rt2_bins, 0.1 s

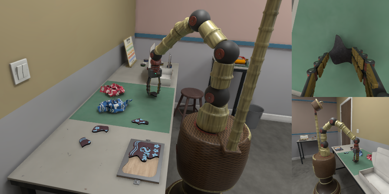R 374 -395 45, 0 0 -100, 93 36 0, 64. Base. Camera 346 977 653, 5 -90 -43, -100 -8 5

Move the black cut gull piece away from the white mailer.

0 118 120 134 128 128 139 135 128 128 128
